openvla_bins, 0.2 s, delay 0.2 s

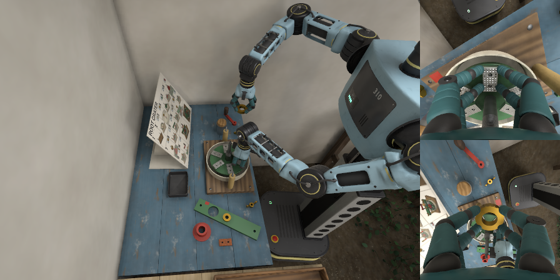R 150 -151 1051, -2 61 79, 96 22 -15, 29, tips 19 -23 130, 19 22 129, -19 22 130, -19 -23 130. L 142 103 1068, -3 61 79, -41 72 -56, 20, tips 19 18 130, 19 -17 130, -19 -18 130, -19 18 130. Base. Camera 959, 2 -61 -79

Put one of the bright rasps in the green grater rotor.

128 128 128 128 128 128 34 128 128 128 128 128 128 128 128 128 128 128 128 128 128 128 128 128 128 50 128 139 131 128 111 135 128 110 135 128 147 135 128 128 128
